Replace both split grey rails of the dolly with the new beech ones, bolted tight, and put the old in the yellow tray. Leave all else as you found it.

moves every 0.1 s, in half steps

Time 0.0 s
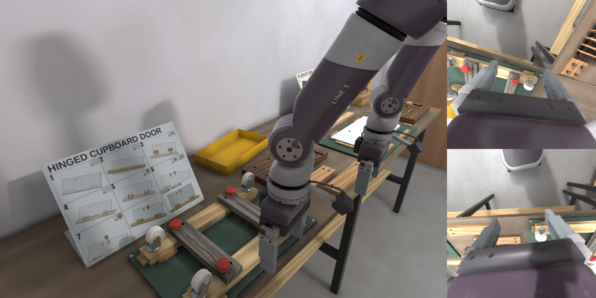C528 R595615410501600500437500422094e623494403 L526607348500600500436500423094e564493334

R503498500500500500460 L503498500500500500460
R501500504500512500460 L508502509500512500460
R499504514500532500466 L515508524500532500466
R494510526500556500500 L526516543500556500500
R490514537501578502500 L535522560500578500500
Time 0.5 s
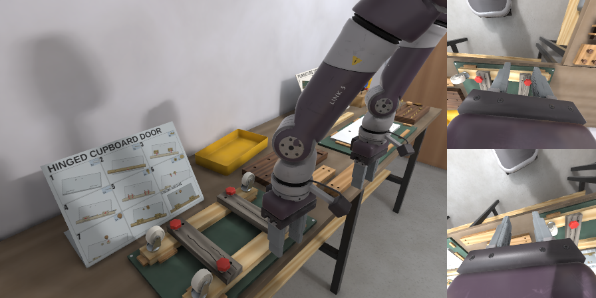C528 R594617413501600500416501446046e622496405 L530610355500600500416500446046e565494337

R491514542501590502500 L540526569500590500500
R492514543501594502500 L541528573501594502500
R489514543501594502500 L542528572503594500500
R488516542501594502500 L542528569502594499500
R488516542501594502500 L541528570502594499500
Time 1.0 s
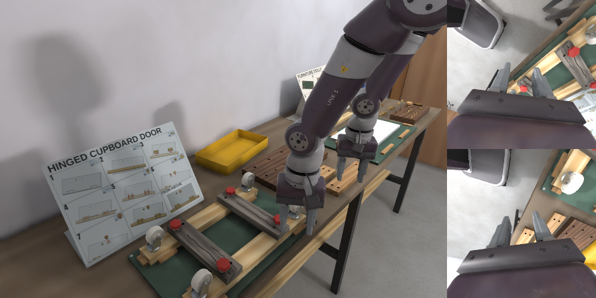C528 R590622425501600500405501531046e619501412 L540618374500600499405500531046e567500351

R489514543501594502500 L539528571502594499500
R491514542501592502500 L539528571503594500500
R489514540501590502500 L540528569503592500500
R491512533501578502500 L535522557503578500500
R494508524501556502500 L525516542503556500500
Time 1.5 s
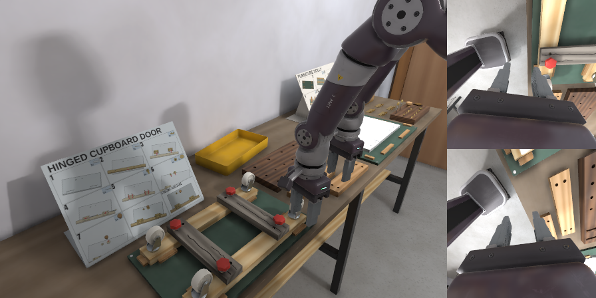C528 R587626436501600500456500590046e617507419 L550625392500600500456500590046e571507364

R496504514501532502500 L515508524500534500500
R500500503501512502500 L506502508
L503498500503502500500
R500498497500500500500 L502498499
hold
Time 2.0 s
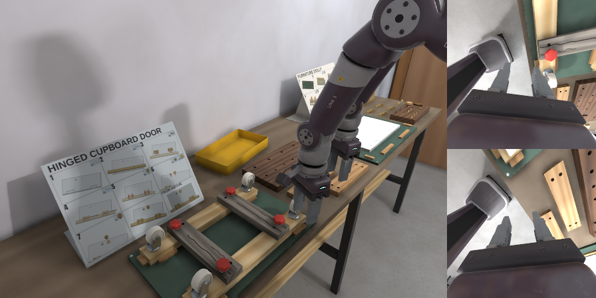C528 R586626437500600500465500594046e617508420 L551626394500600500465500594046e572508366

hold
B501503499
B504512497
R500498497 B507524494
B510536491
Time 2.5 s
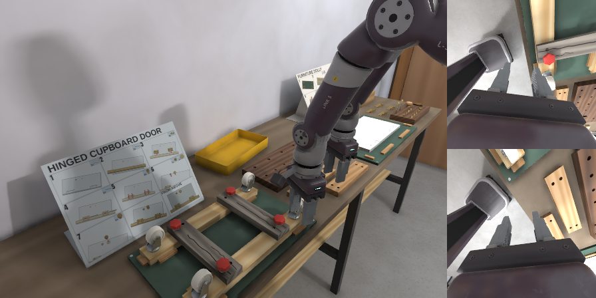C528 R582626434500600500466500594046e613508418 L546626392499600500466500594046e567508364

B513545488
B516553486
B518559485
B519561485
B519561484
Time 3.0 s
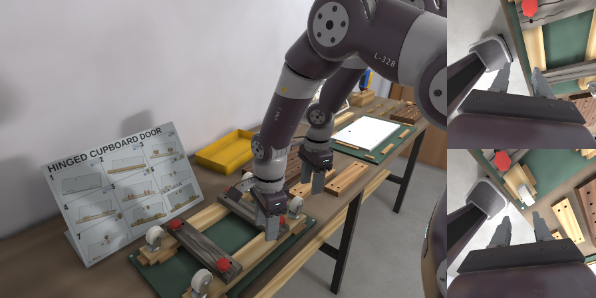C528 R560626420500600500471500596046e591508403 L521626379500600500471500596046e543508352

B518559484
B517555486
B515549488
B511538490
B508527493
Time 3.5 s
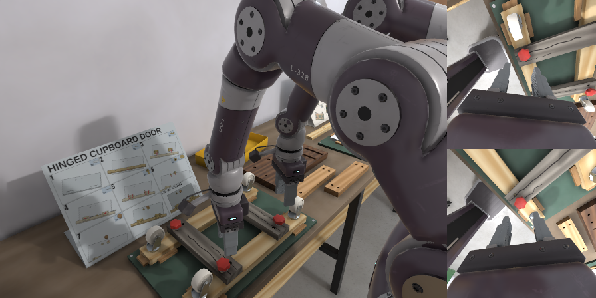C528 R540626409501600500476500597046e570508390 L500626370500600501476499597046e520508341

B505517496
hold
hold
hold
hold
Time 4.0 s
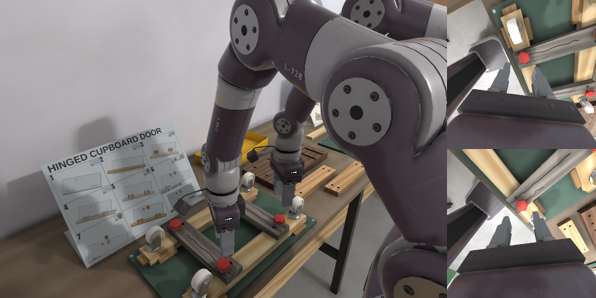C528 R539626409500600500476500597046e567508388 L499626370500600500476500597046e516508340

hold
R497522497500500500497 L497522500500500500497
R499548498 L498548504500502500500
R498570501 L498566507
R497576503 L498572507500502500500
